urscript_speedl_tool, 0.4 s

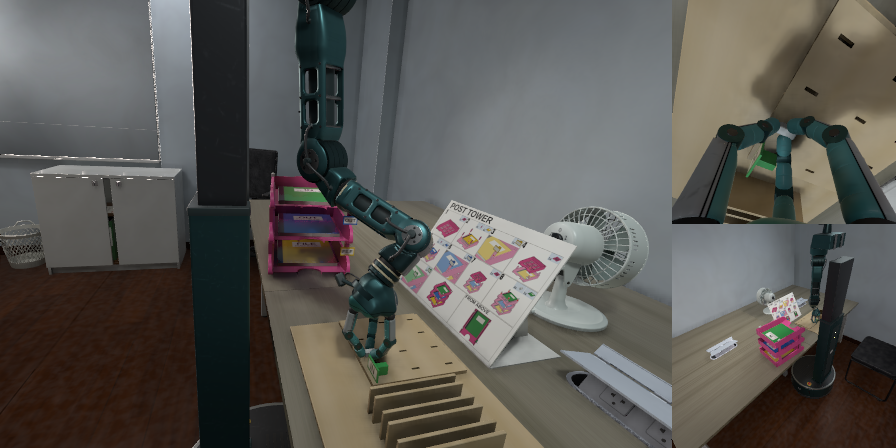R 96 428 602, 0 100 -1, 96 0 27, 11, tips 0 -15 153, 12 7 152, -12 7 152. Base. Camera 1211, 2 27 96, 100 -7 0

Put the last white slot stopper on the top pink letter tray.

speedl(in_tool([0.000, 0.000, -0.010, 0.00, 0.00, 0.00]), a=5)
rq_move(255)
set_thumb([0.000, 0.004, -0.003])
set_index([0.000, 0.000, 0.000])
set_middle([0.000, 0.000, 0.000])
set_base([0.000, 0.000, 0.000])
